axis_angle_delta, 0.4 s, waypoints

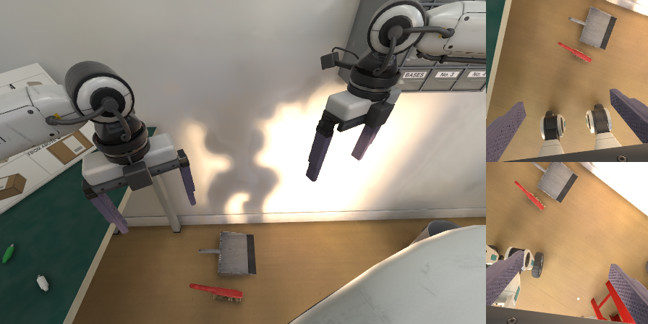R 338 -379 970, 0 0 -100, 0 -100 0, 128. L 440 0 918, 0 0 -100, 0 -100 0, 128. Base. Head -28 44. Camera 142 -39 1290, 64 -34 -69, -47 -88 0

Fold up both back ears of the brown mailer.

right position: 0.1 0.0 0.0; rotation: 0.44 -0.90 0.03 0.1
left position: 0.0 0.1 0.0
base: 0.0 0.0 11.4
